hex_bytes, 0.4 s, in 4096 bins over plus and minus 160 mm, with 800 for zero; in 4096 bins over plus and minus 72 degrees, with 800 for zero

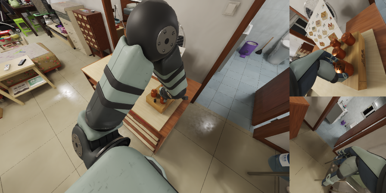R 535 330 -173, 1 100 0, 71 -1 70, 81, tips 13 -10 103, 18 89 104, 3 90 105, -11 90 102. L 122 496 376, -1 100 0, 2 0 -100, 25, tips 13 -13 104, 12 -64 105, 5 -37 54, -8 -34 48. Base. Head 43 52. Camera 617, 0 79 62, 100 0 0

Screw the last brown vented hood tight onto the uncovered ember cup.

8048027FF8008008000008008008008008008008008008008008008007F87F17FB80F804C8CE068008008008008008008008008007F37F47F5800800800800800
